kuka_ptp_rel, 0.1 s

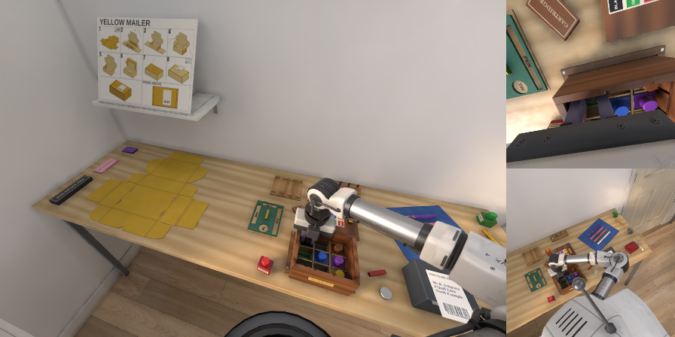R joints 69 98 -103 126 -91 75 56, 621 -50 60, 0 0 -100, 0 -100 0, 23. Torso joints 656. Base. Camera 250 25 656, 72 22 -65, 30 -96 0

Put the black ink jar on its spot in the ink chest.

PTP_REL {A1 -0.04, A2 0.03, A3 0.02, A4 0.05, A5 -0.01, A6 0.02, A7 0.09}
GRIP(37.7)
